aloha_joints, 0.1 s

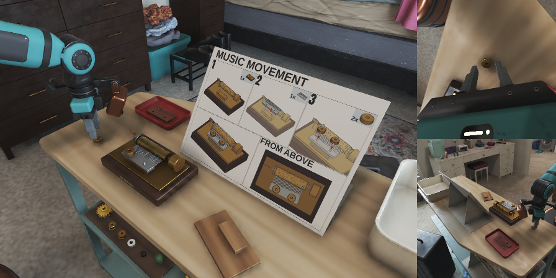R joints -7 2 114 0 63 42, 638 71 803, 0 0 -100, 57 82 0, 39. Camera 443 -643 1304, 52 59 -62, 75 -66 1
[-0.124, 0.038, 1.993, -0.003, 1.107, 0.727, 0.36]

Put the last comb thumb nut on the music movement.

[-0.124, 0.052, 2.014, -0.003, 1.073, 0.727, 0.36]
